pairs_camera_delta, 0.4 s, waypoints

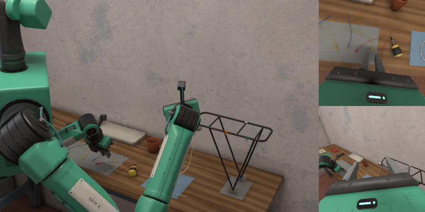R 67 -7 1434, -5 -22 97, 97 -24 -1, 84. L -231 207 1799, 24 64 73, 84 24 -48, 18. Camera 1796, 3 -91 -42

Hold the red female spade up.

R: position x=-52 y=+32 z=+102 rotation rx=-9.4 ry=-1.3 rz=-25.4 grip=-18 | L: position x=-48 y=+1 z=+37 rotation rx=-1.1 ry=+15.3 rz=+7.4
